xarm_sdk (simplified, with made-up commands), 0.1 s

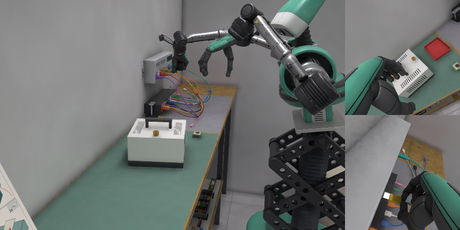R 670 -233 181, 26 4 -96, -10 -99 -7, 0, tips 14 40 106, 19 53 108, 7 45 63, -10 43 56, -22 41 51. L 369 331 309, 0 0 -100, -100 0 0, 61, tips 15 -9 125, 21 -85 126, 4 -85 125, -12 -86 122, -27 -87 110. Base. Camera 209 1542 538, 24 -92 -30, -97 -26 1
right.set_servo_cartesian([670.1, -233.2, 181.1, -176.0, -14.9, -6.6])
right.set_gripper_position(0)
right.move_thumb(14.5, 39.6, 106.4)
right.move_index(18.9, 52.9, 108.4)
right.move_middle(6.6, 45.1, 62.5)
right.move_ring(-10.1, 43.4, 56.0)
right.move_little(-21.8, 41.4, 51.3)
left.set_servo_cartesian([368.7, 331.1, 309.3, -179.8, 0.0, -90.1])
left.set_gripper_position(537)
left.move_thumb(15.3, -9.2, 124.5)
left.move_index(20.9, -85.0, 125.6)
left.move_middle(4.1, -84.7, 125.3)
left.move_ring(-12.4, -85.6, 121.6)
left.move_little(-27.0, -87.1, 109.5)
base.move(0.0, 0.0, 0.0)

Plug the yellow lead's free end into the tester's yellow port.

right.set_servo_cartesian([686.9, -231.6, 182.9, -175.8, -15.4, -5.6])
right.move_thumb(21.5, 62.4, 88.4)
right.move_index(24.9, 29.7, 89.4)
right.move_middle(6.6, 45.1, 62.4)
right.move_ring(-10.2, 43.6, 55.6)
right.move_little(-21.4, 41.4, 51.4)
left.set_servo_cartesian([366.9, 331.0, 310.4, -179.8, 0.0, -90.1])
left.set_gripper_position(538)
left.move_thumb(15.4, -8.9, 124.5)
left.move_index(20.9, -84.4, 125.6)
left.move_middle(4.1, -84.4, 125.3)
left.move_ring(-12.4, -85.8, 121.6)
left.move_little(-27.0, -87.2, 109.5)
